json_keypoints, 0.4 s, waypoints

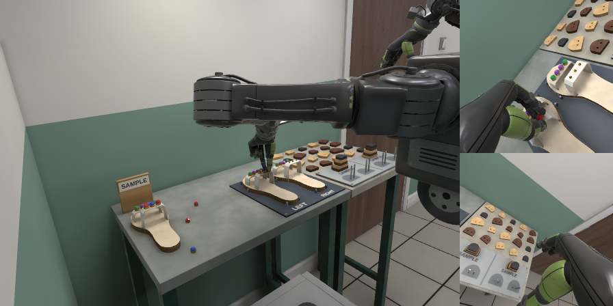R 395 -271 350, 0 0 -100, 100 0 0, 96, tips 15 -12 123, 21 106 124, 4 106 125, -13 107 122, -28 104 102. L 494 200 83, -2 -2 -100, -96 27 1, 7, tips 15 -35 125, 24 -56 126, 6 -57 126, -10 -41 60, -21 -40 54. Camera -267 688 424, 86 -40 -30, -44 -90 -7
{"right": {"points": [394.7, -271.3, 470.2, 336.8, -271.1, 350.1, 452.8, -271.1, 350.2], "thumb": [14.9, -12.0, 123.1], "index": [21.1, 105.6, 124.2], "middle": [3.9, 106.3, 125.3], "ring": [-12.5, 106.7, 121.6], "little": [-28.2, 104.4, 102.2]}, "left": {"points": [496.0, 202.9, 203.1, 480.8, 203.6, 83.3, 506.7, 196.3, 83.0], "thumb": [15.1, -34.6, 125.4], "index": [24.2, -55.7, 126.2], "middle": [6.2, -57.2, 125.7], "ring": [-9.5, -41.5, 60.1], "little": [-21.1, -40.3, 54.2]}}

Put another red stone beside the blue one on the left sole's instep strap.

{"right": {"points": [394.6, -271.5, 470.2, 336.7, -271.3, 350.1, 452.7, -271.3, 350.2]}, "left": {"points": [499.6, 203.7, 212.2, 478.1, 204.7, 92.6, 515.8, 194.0, 92.1], "thumb": [15.1, -30.4, 125.2], "index": [23.2, -63.5, 125.9], "middle": [6.2, -62.3, 125.5], "ring": [-10.5, -41.5, 63.1], "little": [-21.1, -40.3, 56.2]}}
